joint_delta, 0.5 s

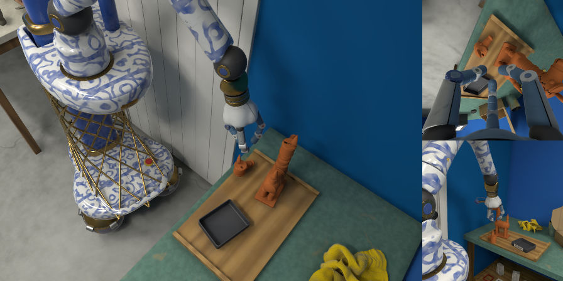R joints -23 36 0 102 -3 25 12, 565 207 164, 28 10 -95, 93 21 30, 24, tips 0 -21 147, 17 10 147, -17 10 147. Torso joints 537. Camera 899 -218 883, -44 39 -80, 62 78 4

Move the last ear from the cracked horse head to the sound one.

R580474594435471573297501t500500500i500500500m501500500
